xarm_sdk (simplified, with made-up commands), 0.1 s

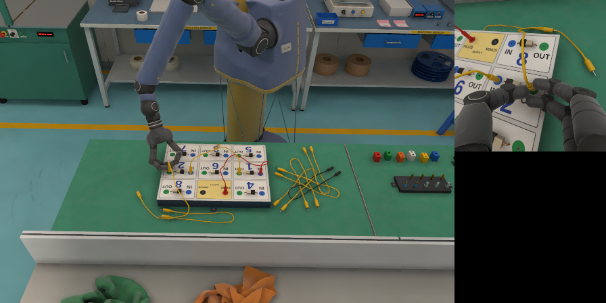R 236 -932 70, 57 -16 -80, -54 -81 -22, 0, tips 0 -13 159, 15 13 162, -15 3 155. Base. Camera 1166 -1551 1194, -50 53 -68, 71 70 2
arm.set_servo_cartesian([235.8, -931.8, 69.6, -164.6, -33.6, -42.5])
arm.set_gripper_position(0)
arm.move_thumb(0.0, -12.6, 158.8)
arm.move_index(15.2, 13.0, 161.6)
arm.move_middle(-15.2, 3.4, 154.5)
base.move(0.0, 0.0, 0.0)

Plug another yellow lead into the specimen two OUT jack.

arm.set_servo_cartesian([235.2, -931.3, 64.8, -165.7, -32.5, -41.9])
arm.move_thumb(0.0, 6.8, 144.9)
arm.move_index(15.2, -10.3, 146.4)
arm.move_middle(-15.2, -1.3, 151.8)
base.move(-0.1, 0.0, 0.0)
